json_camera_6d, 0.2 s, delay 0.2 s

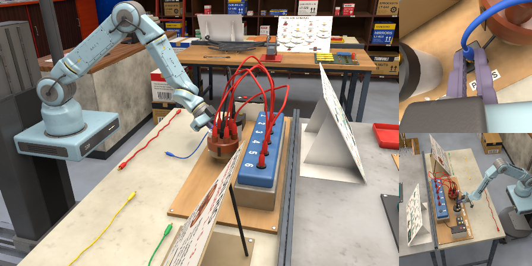R 74 -2 1169, 65 74 -17, -59 36 -72, 10. Base. Camera 575, -3 -90 -43
{"arm": {"position": [0.074, -0.002, 1.169], "rotation": [0.472, -0.568, -0.674, -0.594, 0.360, -0.720], "gripper": 0.010}, "base": [0.000, 0.000, 0.000]}

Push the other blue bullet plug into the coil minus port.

{"arm": {"position": [0.074, -0.005, 1.169], "rotation": [0.472, -0.569, -0.674, -0.593, 0.360, -0.720], "gripper": 0.025}, "base": [0.000, 0.000, 0.000]}
